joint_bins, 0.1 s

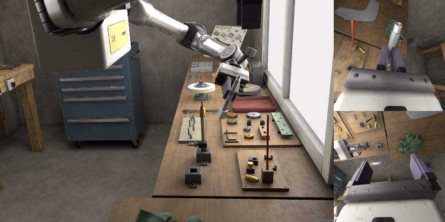R joints 101 41 -83 119 104 -98 80, 424 -146 488, 0 0 -100, 0 -100 0, 94. L joints 54 46 -81 114 115 -34 141, 399 40 265, -12 -90 -41, -93 -4 36, 13. Torso joints 669. Camera 327 -931 555, -12 94 -33, 99 10 -7

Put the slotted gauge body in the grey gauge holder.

128 128 128 128 128 128 128 255 111 131 136 140 129 150 117 18 128
